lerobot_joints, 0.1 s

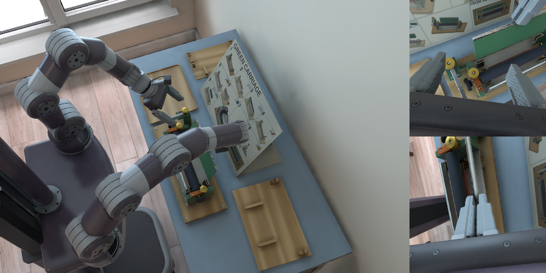R joints -17 47 21 60 -147 -66 -85, 483 58 165, -30 42 -85, 94 0 -33, 7. L joints 20 -10 51 114 -87 -30 -139, 415 197 208, 53 -34 -77, -54 -84 0, 94. Torso joints 717. Base. Camera 270 -590 1474, 14 45 -88, 94 -34 -2
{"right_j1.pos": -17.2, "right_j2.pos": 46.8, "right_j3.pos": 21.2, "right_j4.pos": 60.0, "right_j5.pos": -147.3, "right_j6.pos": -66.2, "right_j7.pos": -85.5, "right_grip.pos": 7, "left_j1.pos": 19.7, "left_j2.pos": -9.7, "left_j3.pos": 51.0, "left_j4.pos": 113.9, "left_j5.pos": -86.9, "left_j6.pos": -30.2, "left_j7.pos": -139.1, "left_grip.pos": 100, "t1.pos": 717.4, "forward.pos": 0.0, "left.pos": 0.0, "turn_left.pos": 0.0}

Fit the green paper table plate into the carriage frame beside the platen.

{"right_j1.pos": -17.6, "right_j2.pos": 47.5, "right_j3.pos": 20.7, "right_j4.pos": 59.3, "right_j5.pos": -148.7, "right_j6.pos": -66.7, "right_j7.pos": -84.5, "right_grip.pos": 0, "left_j1.pos": 19.7, "left_j2.pos": -9.7, "left_j3.pos": 51.1, "left_j4.pos": 113.9, "left_j5.pos": -86.9, "left_j6.pos": -30.2, "left_j7.pos": -139.1, "left_grip.pos": 100, "t1.pos": 717.4, "forward.pos": 0.0, "left.pos": 0.1, "turn_left.pos": 0.0}
